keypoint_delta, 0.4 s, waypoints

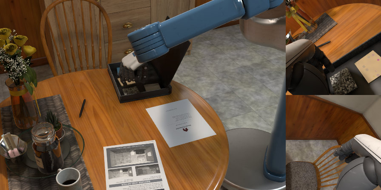R -195 521 1805, 0 100 0, -92 0 39, 136, tips 21 -15 175, 30 148 177, 6 149 178, -18 150 173, -40 147 146. L -66 951 1455, 0 100 0, 95 0 30, 42, tips 21 -23 176, 21 -110 178, 9 -62 106, -14 -57 94, -30 -55 85. Camera 1022, -1 58 82, 100 2 0

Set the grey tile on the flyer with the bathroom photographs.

R500500500500500500500500500 L505536500505500499496500497t500500500i500500500m500500500r500500500l501500500
